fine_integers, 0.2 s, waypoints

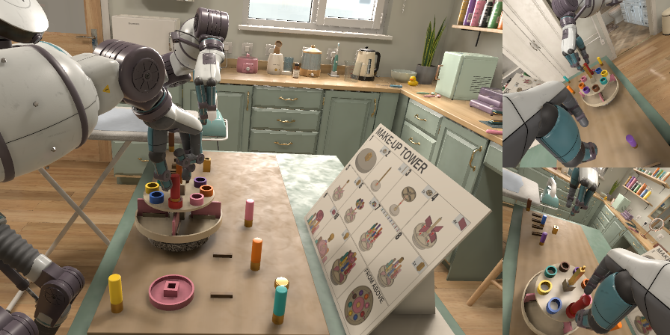R 626 -91 1019, 1 2 -100, 37 93 2, 18, tips 21 31 154, 23 85 155, 9 54 92. L 566 226 1057, 0 0 -100, -39 92 0, 19, tips 21 -30 153, 23 -85 155, 9 -54 93. Camera 907 -739 1343, -19 90 -39, 97 23 7
62565,-9057,101941,5901,30822,349,1833,2102,3081,15373,2250,8489,15487,892,5418,9170,56564,22634,105686,6267,-30753,-42,1897,2146,-3045,15316,2267,-8527,15477,875,-5437,9277

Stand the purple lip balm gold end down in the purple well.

62574,-9225,104554,5900,30816,354,1788,2104,3039,15323,2316,8455,15486,889,5462,9282,54971,21947,103180,6062,-30793,167,1811,2145,-3118,15316,2263,-8464,15477,872,-5433,9249
